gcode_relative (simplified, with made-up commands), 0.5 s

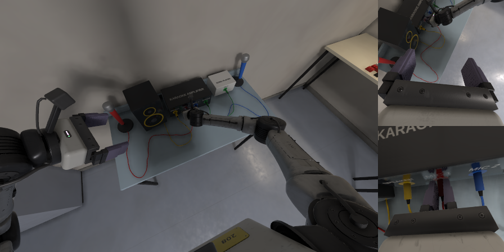R 629 -191 60, 76 -1 -65, -1 -100 0, 13. L 411 111 441, 27 -69 -67, -95 -31 -6, 94. Camera 216 -25 743, 40 -17 -90, -39 -92 0

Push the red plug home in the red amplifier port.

T1 G91 G1 X5.8 Y-0.3 Z0.7 A0.0 B0.0 C0.0 S0.1
